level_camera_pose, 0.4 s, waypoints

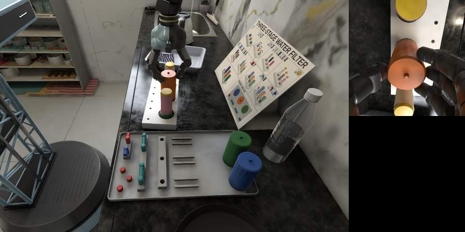R -11 370 617, 0 100 0, -100 0 4, 54, tips 0 -40 176, 30 22 178, 0 38 178, -30 23 179. Base. Camera 516, 2 69 72, 100 -3 0
R497592404500600500400500504054t500500500i500500500m500500500r500500500 B500500500

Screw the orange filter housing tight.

R497592404500600501435500576039t500510498i500495499m500495499r500493498
